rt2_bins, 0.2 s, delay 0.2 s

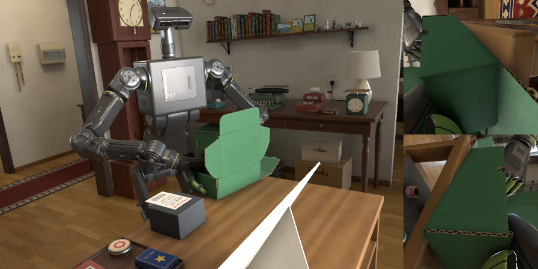R 490 -141 27, 71 16 -69, -13 99 10, 4, tips 15 22 124, 20 40 122, 5 42 123, -12 47 122, -28 49 109. L 469 63 24, 79 6 -62, -9 100 -2, 0, tips 15 -38 123, 21 -50 125, 5 -50 123, -12 -49 121, -28 -49 109. Base. Camera 1386 -717 490, -82 52 -25, 55 83 -7

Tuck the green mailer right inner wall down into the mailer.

0 128 128 127 128 128 128 255 127 128 128 128 128 128 128 127 127 128 128 128 128 128 128 128 128 128 128 128 128 254 128 128 128 128 128 128 128 128 128 128 128 128 128 128 128 128 128 128
